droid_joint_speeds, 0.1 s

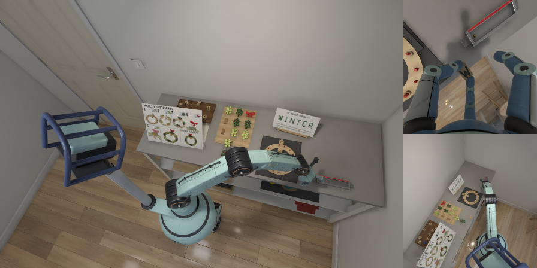R joints 62 50 78 -5 28 94, 294 -635 942, 8 -39 -92, -89 -45 11, 54, tips 0 -23 148, 50 28 147, -20 13 147. Torso joints 316. Base. Camera -179 -374 2266, 41 28 -87, 29 -94 -17

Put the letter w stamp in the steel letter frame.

[0.00, -0.01, 0.02, -0.01, -0.01, 0.01, 0.73, 0.000, 0.000, 0.000, 0.000, 0.000, 0.000, 0.000, 0.000, 0.000, 0.000, 0.000, -0.157, 0.00]
